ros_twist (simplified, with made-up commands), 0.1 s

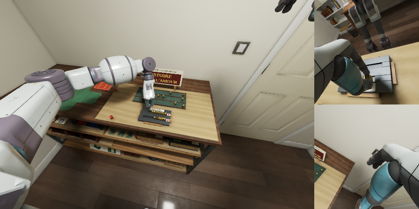R 630 -289 584, 0 0 -100, 100 0 0, 119, tips 21 -14 152, 30 130 154, 6 130 155. L 625 171 84, 1 0 -100, 91 40 1, 2, tips 21 -42 152, 24 -75 154, 9 -55 79. Base. Head 12 47. Camera 153 16 627, 66 14 -74, 20 -98 0

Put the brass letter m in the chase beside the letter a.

right_twist: {linear: {x: 0.000, y: 0.000, z: 0.000}, angular: {x: 0.00, y: 0.00, z: 0.00}}
right_gripper: {position: 0.119}
right_thumb: {thumb_x: 0.000, thumb_y: 0.000, thumb_z: 0.000}
right_index: {index_x: 0.000, index_y: 0.000, index_z: 0.000}
right_middle: {middle_x: 0.000, middle_y: 0.000, middle_z: 0.000}
left_twist: {linear: {x: -0.135, y: -0.086, z: -0.005}, angular: {x: 0.04, y: -0.02, z: -0.93}}
left_gripper: {position: 0.000}
left_thumb: {thumb_x: 0.000, thumb_y: 0.000, thumb_z: 0.000}
left_index: {index_x: 0.000, index_y: 0.000, index_z: 0.000}
left_middle: {middle_x: 0.000, middle_y: 0.000, middle_z: 0.000}
cmd_vel: {linear: {x: 0.000, y: 0.000}, angular: {z: 0.00}}
head: {pan: 0.00, tilt: 0.00}
